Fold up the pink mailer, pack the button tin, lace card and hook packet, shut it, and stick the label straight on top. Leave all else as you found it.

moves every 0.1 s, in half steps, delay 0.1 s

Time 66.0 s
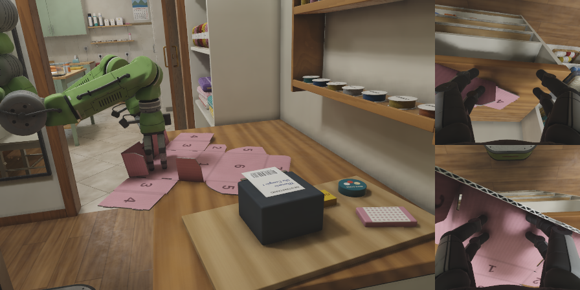C519 R450583472501600501483499598065t518458647i518539647m482541647r482457646e383534434 L439576524536593511475499597099t519557646i518443647m482448648r482557647e347550512

Ri500503501 L517496437496500510500m500478494
L505502436496498506500m500477493
Ri500504501 L497508442498498504500m500470492
Ri500505500r500504502 L493510450500500504500m500463490
Rr500505502 L492508458m500459489
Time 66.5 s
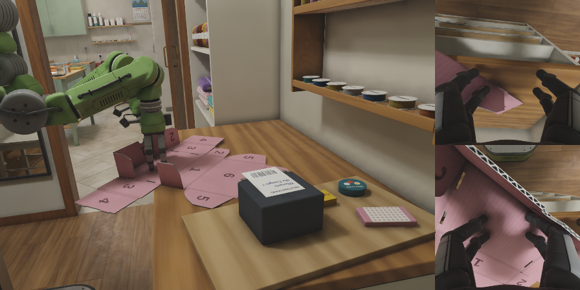C519 R450582472500600502483498598064t518459647i518539648m482541647r482458646e384534434 L440577512530595507475500597099t519557646i518443647m482459649r482557647e352549510

Ri500506499 L494506464500500502500m500456488
Lm500455486
L512494491m500454485
Ri500506500 L529484517502500500500m500453483
L540474540502500498500m500454483
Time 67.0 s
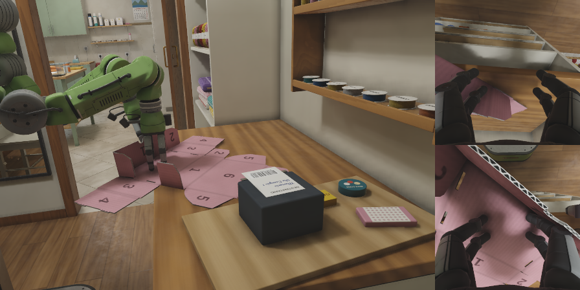C519 R450583471500600501483499599065t518459647i518540647m482542647r482460646e384534435 L438578510529595507476501597098t519557646i518443647m482450648r482557647e351549510

L537470560
Ri500504499r500500502 L521470569500490496500
Rm500499500r500499502 L495480570498482496500m500473488
Rr500498502 L491488560494480498500t500494500i500503500m500502501r500496500
Ri500503500m500499500r500497502 L526482535486488503500t500489500i500509500m500525507r500491500
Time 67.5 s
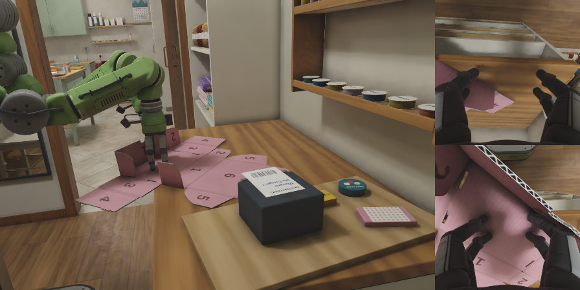C519 R451583472501600501482500598068t518459647i518543646m482541646r482463646e383534435 L440575526530595508476500597098t519557646i518443647m482415637r482557647e352548514

Ri500502501r500497502 L569470517478498509500i500512500m500530509r500488500
Rt501500500r500497502 L594468507476504509500t500495500i500512500m500523505r500488500
Ri500501501r500497501 L598474503476506505500t499500500i500505500m500517502r500495500
Rr500496502 L594482499478504501500i500505500m500513501r500495500
Ri500500502 L592488499482500497500t500498500i500503500m500505500
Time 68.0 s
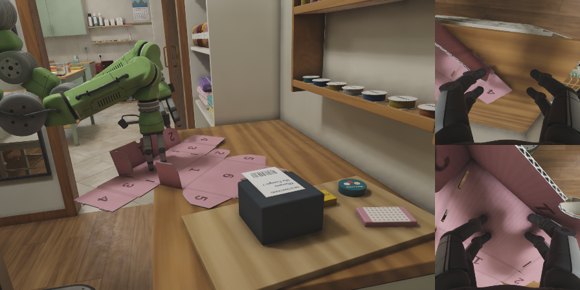C519 R450583472502600500480500598068t519458647i518543646m482540646r482461647e382534435 L459569529524596489476516596075t518547647i518457647m482451647r482544647e377537522

Rt500501500m500502501 L586500496484500495500t500494500m500505500
L574512496486500493500t500498500i500508499m500507499r500493499
Ri500500502r500497501 L542530492t500501500i500501500m500501500r500499500
Rm500503500r500497501 L516538491t500498500i500499500m500501500
Ri500500502 L502528492
